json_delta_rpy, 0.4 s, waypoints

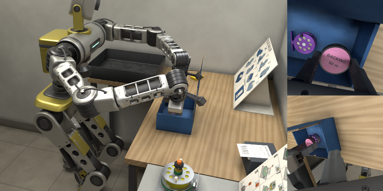R 529 -241 197, 0 57 -82, 0 -82 -57, 0. L 503 -47 113, 1 0 -100, 0 -100 0, 54. Base. Camera 625 -1218 775, -20 86 -47, 97 24 3

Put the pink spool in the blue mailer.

{"right": {"position": {"x": 0.0, "y": -0.2, "z": -0.2}}, "left": {"position": {"x": 0.6, "y": 0.7, "z": -47.9}, "grip": 0.27}}
